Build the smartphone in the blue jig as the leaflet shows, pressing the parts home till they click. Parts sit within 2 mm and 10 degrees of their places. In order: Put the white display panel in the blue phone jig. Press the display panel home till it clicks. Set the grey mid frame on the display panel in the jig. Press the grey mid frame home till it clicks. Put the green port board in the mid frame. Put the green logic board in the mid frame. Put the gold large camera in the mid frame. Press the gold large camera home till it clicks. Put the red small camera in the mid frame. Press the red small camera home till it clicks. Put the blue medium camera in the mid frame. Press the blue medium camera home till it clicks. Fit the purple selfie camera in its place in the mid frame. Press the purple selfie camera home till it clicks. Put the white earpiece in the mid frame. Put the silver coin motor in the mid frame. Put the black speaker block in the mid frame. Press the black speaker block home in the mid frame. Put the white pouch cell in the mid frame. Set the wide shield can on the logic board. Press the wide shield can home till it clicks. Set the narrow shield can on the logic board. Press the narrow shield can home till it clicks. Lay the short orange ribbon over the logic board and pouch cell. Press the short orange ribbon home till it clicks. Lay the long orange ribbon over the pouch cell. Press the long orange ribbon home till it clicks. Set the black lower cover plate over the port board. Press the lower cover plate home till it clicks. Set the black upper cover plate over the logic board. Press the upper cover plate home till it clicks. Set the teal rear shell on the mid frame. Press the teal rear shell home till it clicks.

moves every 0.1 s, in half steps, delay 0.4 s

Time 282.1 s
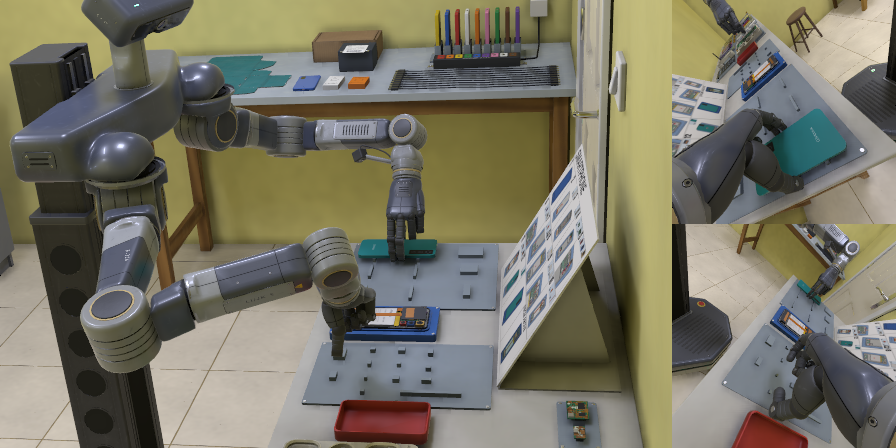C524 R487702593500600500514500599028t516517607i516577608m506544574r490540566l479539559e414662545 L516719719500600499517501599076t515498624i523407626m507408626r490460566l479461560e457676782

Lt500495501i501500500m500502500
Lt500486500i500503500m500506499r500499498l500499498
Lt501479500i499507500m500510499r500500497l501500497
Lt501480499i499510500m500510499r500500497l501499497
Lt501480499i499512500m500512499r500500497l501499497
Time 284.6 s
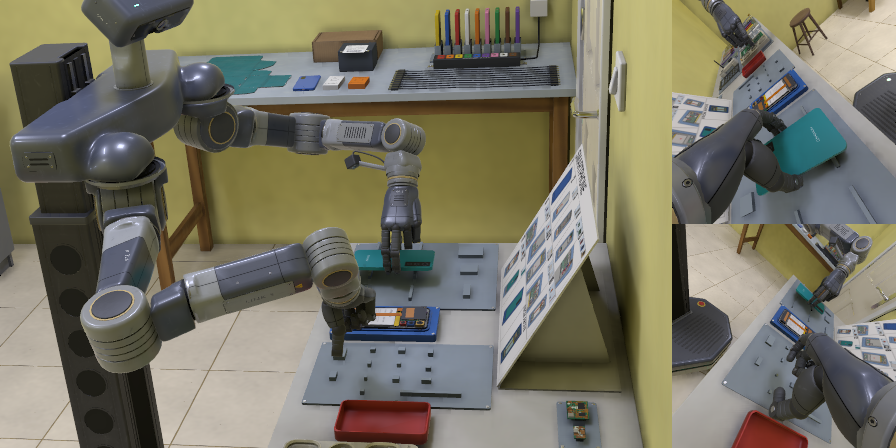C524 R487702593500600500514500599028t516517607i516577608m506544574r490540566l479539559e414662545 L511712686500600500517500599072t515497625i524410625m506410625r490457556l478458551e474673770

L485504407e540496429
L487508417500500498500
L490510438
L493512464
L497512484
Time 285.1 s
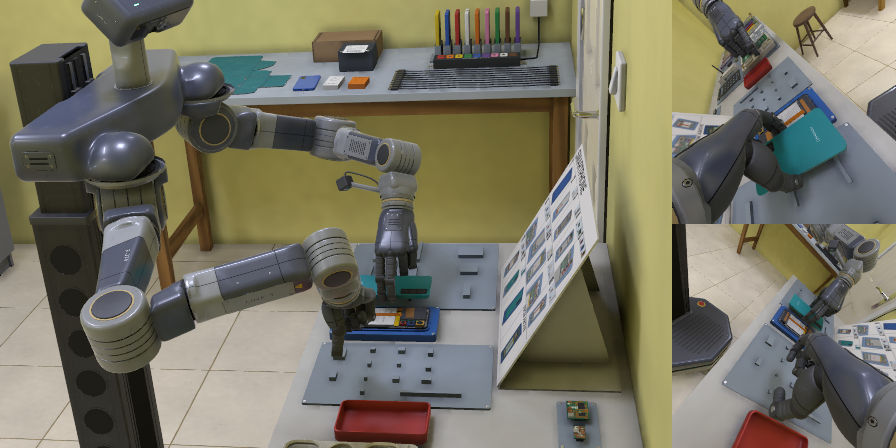C524 R487702593500600500514500599028t516517607i516577608m506544574r490540566l479539559e414662545 L508713658500600500516500599072t515497625i524410625m506409625r490457556l478458551e487671752

L498510496
L498506502
hold
L498500502
hold
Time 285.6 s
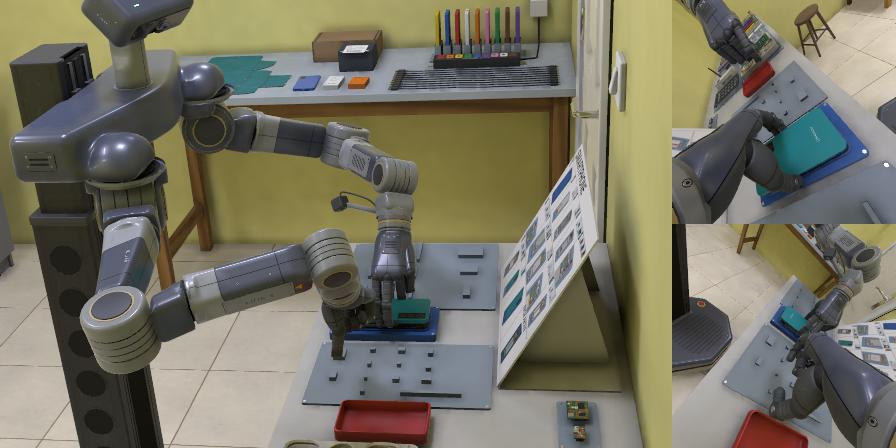C524 R487702593500600500514500599028t516517607i516577608m506544574r490540566l479539559e414662545 L506716645501600501516499599072t515497625i524410625m506410625r490457556l478458551e490672744

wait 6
L498500504498500500500
L498500504496500502500
L498502504
L498502502
L498502502
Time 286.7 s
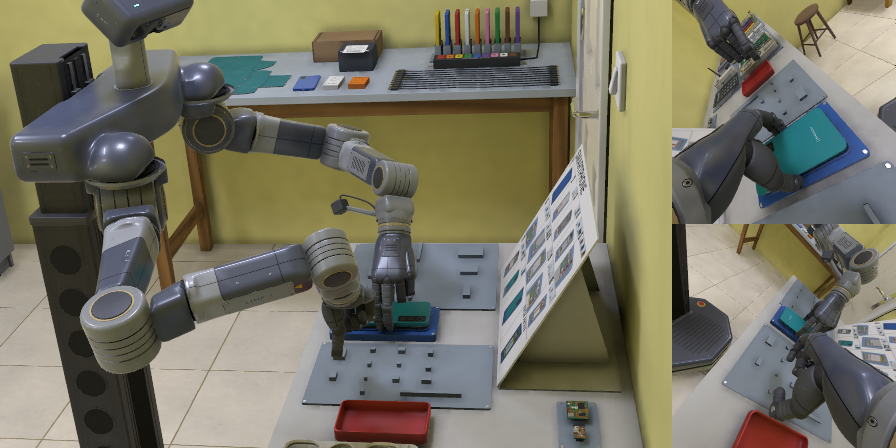C524 R487702593500600500514500599028t516517607i516577608m506544574r490540566l479539559e414662545 L506717646501600500516500599072t515497625i524410625m506410625r490457556l478458551e490673745

Lt500484500i499508501m500508500
Lt500495500i500503500m500503500
L498500502t500501500i500499500m500499500
Lt500502500i500498500m500498500
Lt500503500i500497500m500497500
Li500497500m500497500
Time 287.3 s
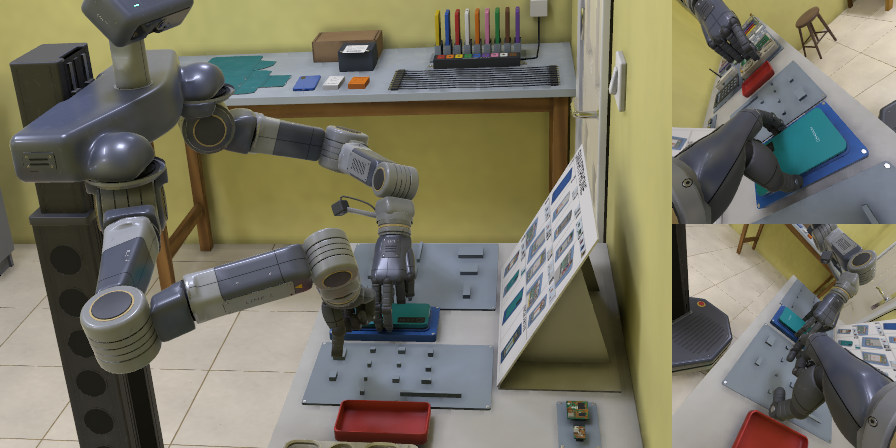C524 R487702593500600500514500599028t516517607i516577608m506544574r490540566l479539559e414662545 L506718646500600499516501599072t515497625i524409626m506409625r490457556l478458551e489674745

Lr500501501l500501501
Lt500501500r500501502l500500503
Lr500502506l500502505
L498490502r500501504l500501503
L498482502r500503504l501502504
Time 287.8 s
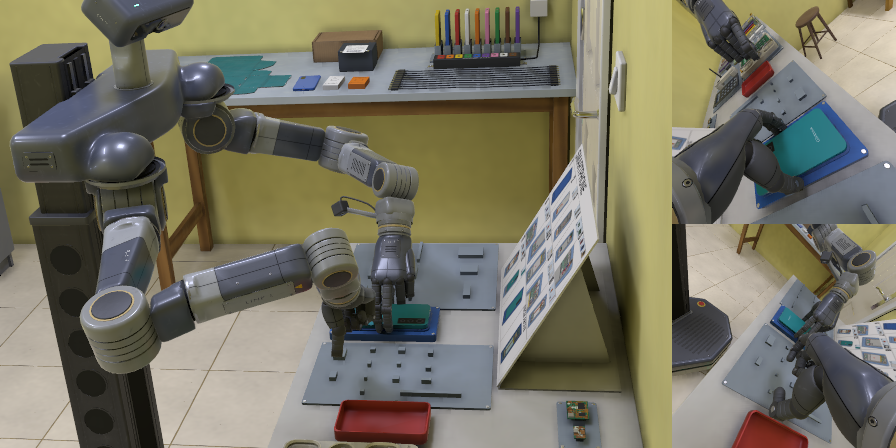C524 R487702593500600500514500599028t516517607i516577608m506544574r490540566l479539559e414662545 L506718646500600499516501599080t515501624i524405625m506405625r490457556l478458551e489674745

L500480502r500502504
L500482504l501501503e506484502
L499486520506500498500
L501490538512500498500r500499501
L503494542514500498500r500499501
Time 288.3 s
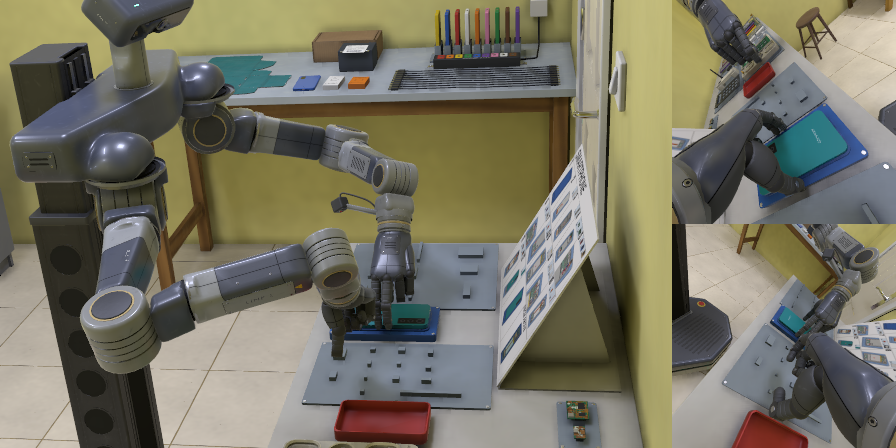C524 R487702593500600500514500599028t516517607i516577608m506544574r490540566l479539559e414662545 L506715646500600499516501599081t515501624i524405625m506405625r490461563l478461558e490673745

L501496538514500498500r500499501
L501496530510500498500
L499496522508500500500
L500498512
hold
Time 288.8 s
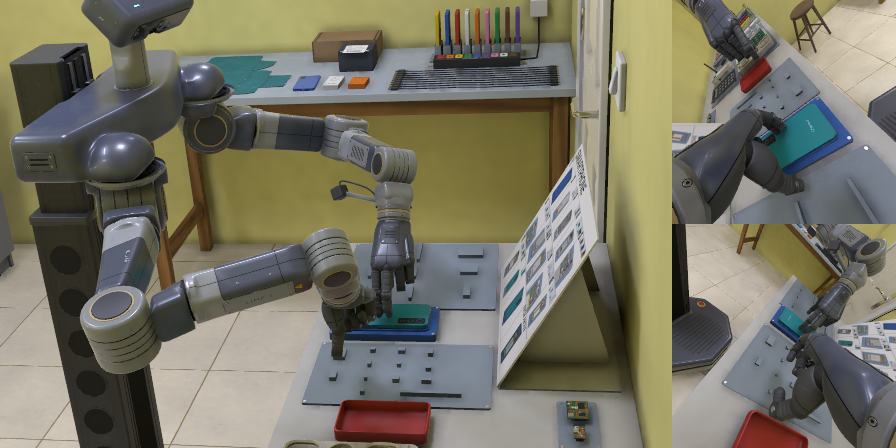C524 R487702593500600500514500599028t516517607i516577608m506544574r490540566l479539559e414662545 L507713654502600508516491598081t515501624i524405625m506405625r490460565l479461559e490667749

hold
hold
L498506502
L498514502
L498518502
L498522502
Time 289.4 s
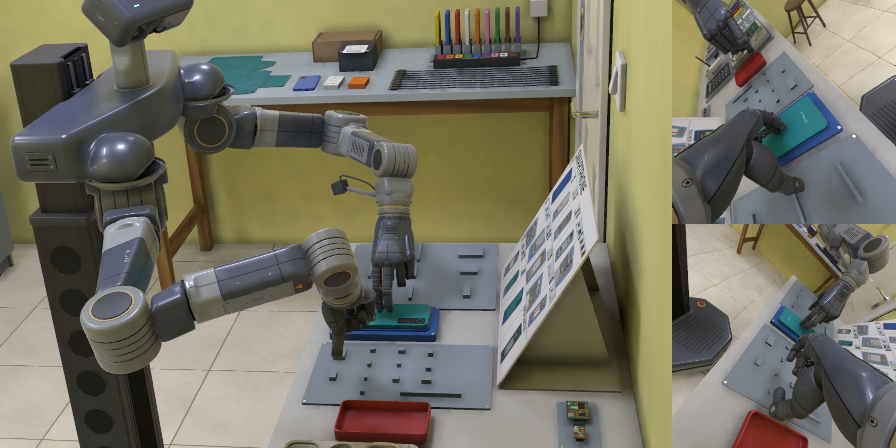C524 R487702593500600500514500599028t516517607i516577608m506544574r490540566l479539559e414662545 L507712657502599512516488598081t515501624i524405625m506405625r490460566l479461559e490666749

L500528504m500498501
L500534504m500497501e500506496
L500534504i500498500m500496501
Lm500495501
Li500497500m500494501
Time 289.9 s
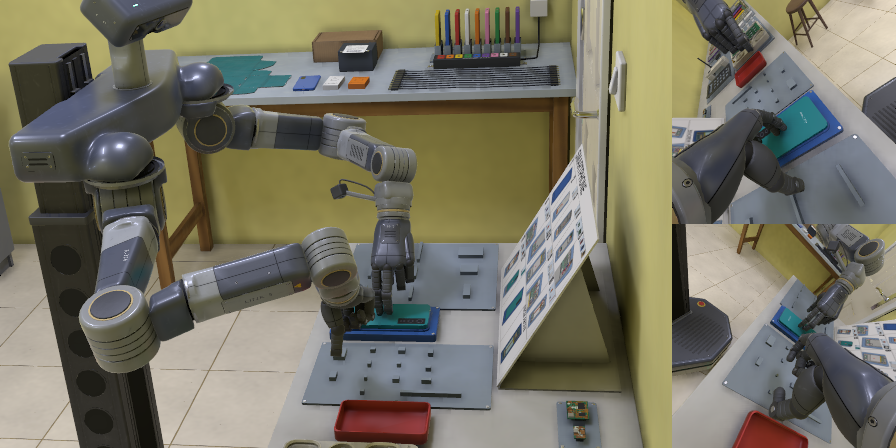C524 R486702593500600500514500599028t516517607i516577608m506544574r490540566l479539559e414662545 L507714657502600509516491598080t515501624i524406625m506407624r490460566l479461559e489669750

Li500496500
L498528504m500493502
L498516504
L498502504m499492501
L498494502i499497499
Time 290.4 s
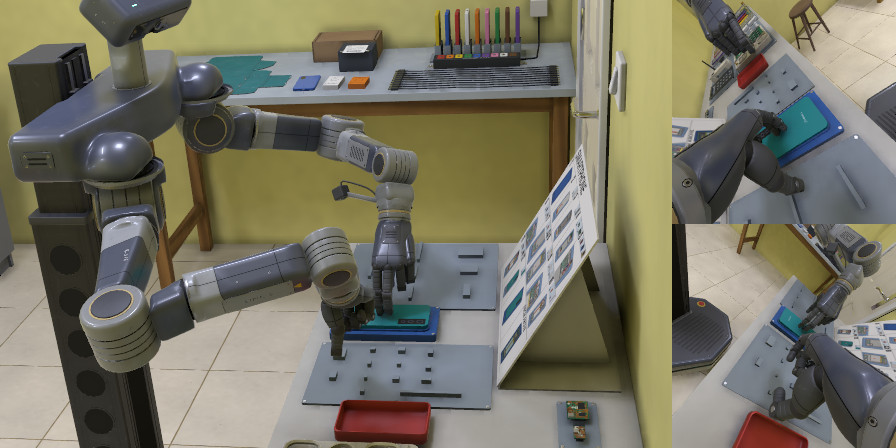C524 R486702594500600500514500599028t516517607i516577608m506544574r490540566l479539559e414662545 L507715657501600506516494599079t515502624i524407625m507408624r490460566l479461559e489669751

L498488500i499500500m499493501
L496490500i500502500
Lm500502500
Lm501505499
hold
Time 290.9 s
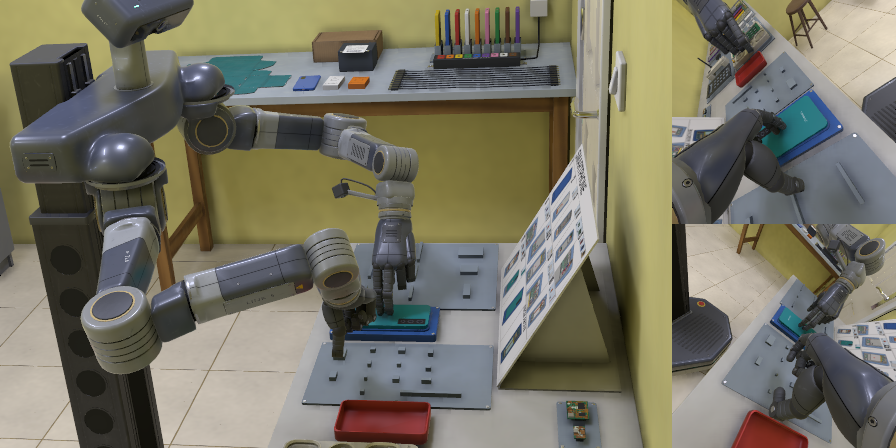C524 R487702593500600500514500599028t516517607i516577608m506544574r490540566l479539559e414662545 L507713657501599511516489598085t515502624i523403625m506400626r490460566l479461559e490667750

hold
Lm500501500
L498498504t500504500i500496500m500497500
L498492514498500500500t500507500i500493500m500494500
L497484526496500500500
L494474550494500500500e478496545
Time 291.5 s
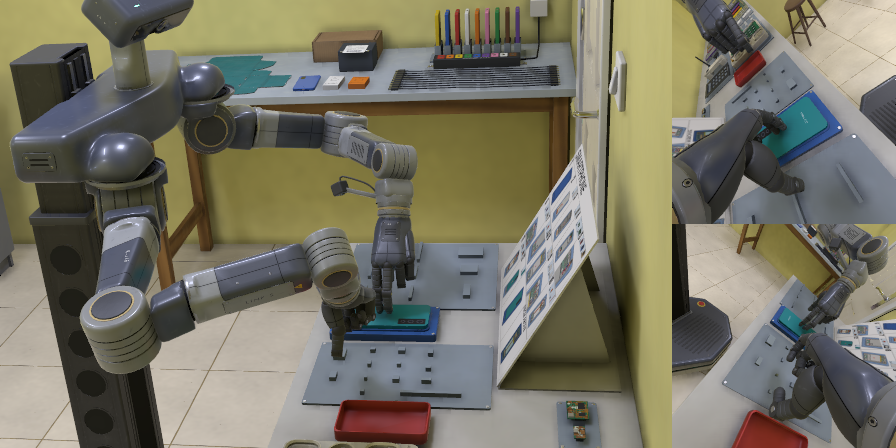C524 R487702593500600500514500599028t516517607i516577608m506544574r490540566l479539559e414662545 L507713657502599512516488598082t515502624i524405625m507404625r490460566l479461559e490666749

L494466570492500500500e468496561
L493464584492500502500e458500569
L491466588492500502500e450506568
L491476586492500502500e446510562
L491486576494500502500
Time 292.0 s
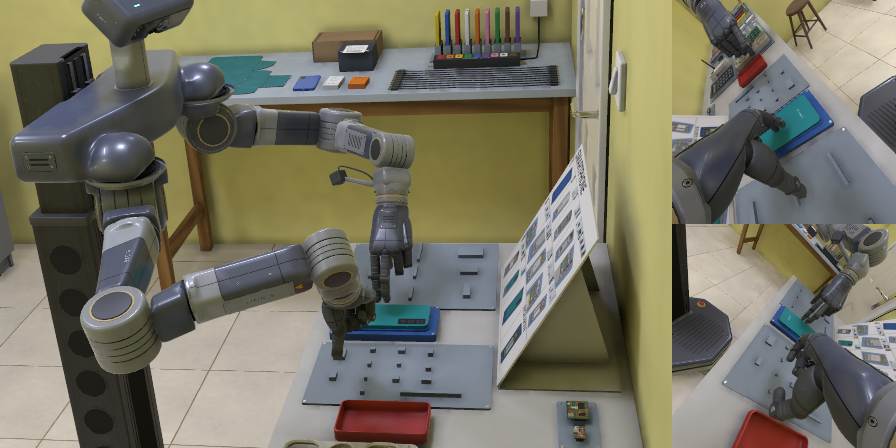C524 R487702593500600500514500599028t516517607i516577608m506544574r490540566l479539559e414662545 L506707667502600508516492598095t515509624i524398625m507398625r490460566l479461559e485666759

L494494556496500502500
L497498534496500502500
L498500514
L498500504
hold
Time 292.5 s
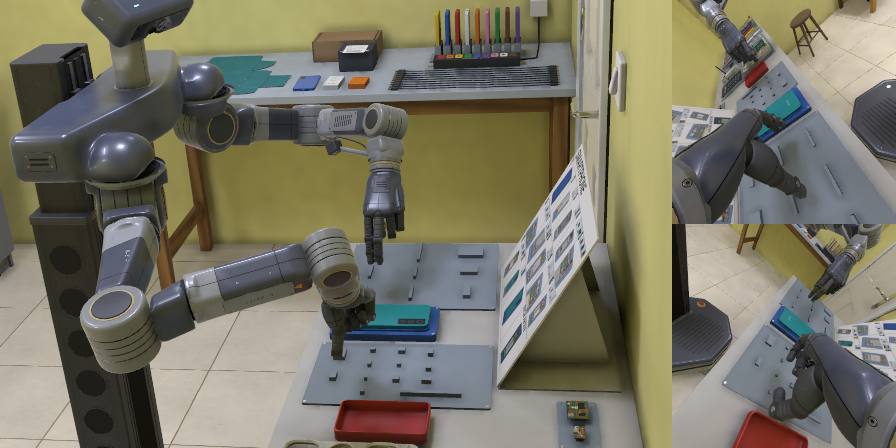C524 R486702593500600500514500599028t516517607i516577608m506544574r490540566l479539559e414662545 L504702687501600501516499599095t515509624i524398625m507398625r490460566l479461559e471669775

hold
hold
hold
hold
hold
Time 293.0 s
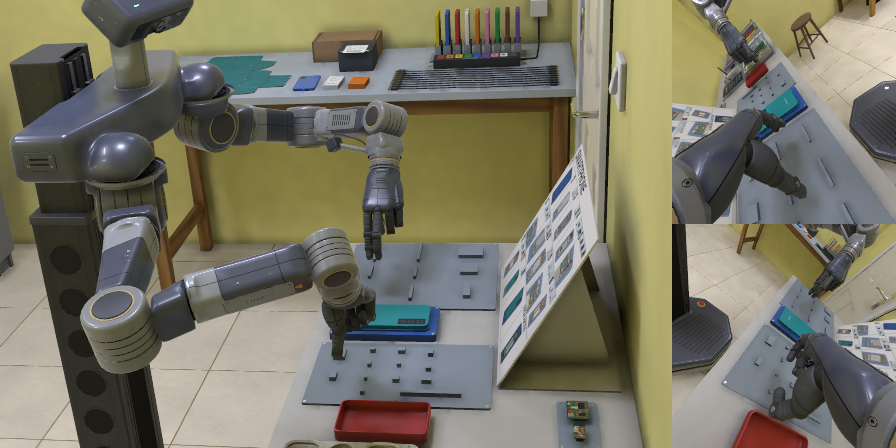C524 R487702593500600500514500599028t516517607i516577608m506544574r490540566l479539559e414662545 L504702689500600500516500599095t515509624i524398625m507398625r490460566l479461559e470670776

hold
hold
hold
hold
hold
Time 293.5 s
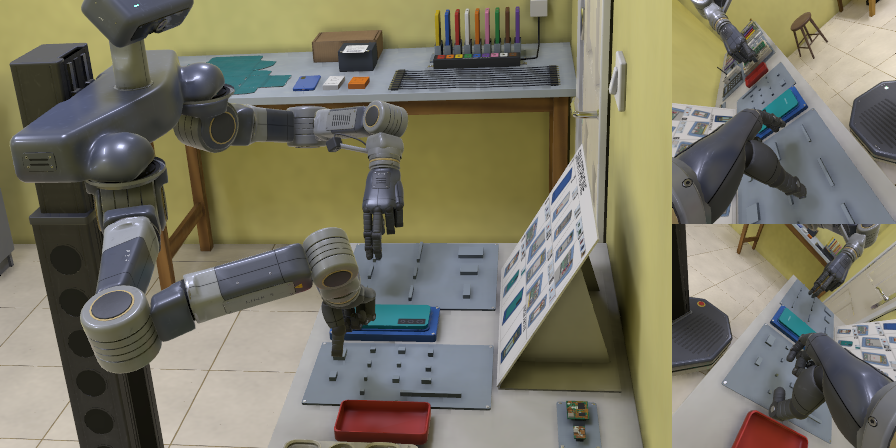C524 R487702593500600500514500599028t516517607i516577608m506544574r490540566l479539559e414662545 L504702689500600500516500599095t515509624i524398625m507398625r490460566l479461559e470670776

done
